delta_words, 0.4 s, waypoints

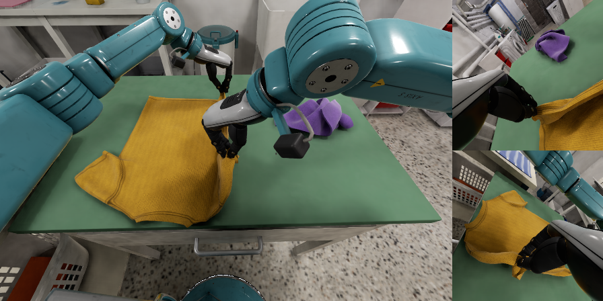R 2 273 207, 5 100 0, -90 5 43, 0, tips 15 39 125, 21 51 126, 3 46 124. L -9 321 496, 15 99 1, -94 14 -30, 0, tips 15 -41 124, 22 -52 126, 5 -41 122. Base. Head 6 53. Camera 1204, 0 80 61, 100 0 0

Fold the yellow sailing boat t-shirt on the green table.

R left 44 up 9 away 1 ccw 3 tipright 3t504531486i498478489m502493496 L left 22 up 2 cw 1 tipright 4 open 1t504472487i497523489m500504498 E500500
